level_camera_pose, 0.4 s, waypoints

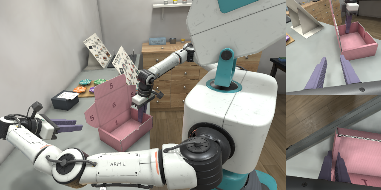R -36 597 826, -14 98 11, -64 0 -77, 9. L -313 494 655, 54 51 67, 75 7 -65, 38. Base. Camera 625, -2 48 88, 100 4 0
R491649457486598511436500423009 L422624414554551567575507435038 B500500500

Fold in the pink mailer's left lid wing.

R491650457487599511436500423000 L429626422553551568577507436059
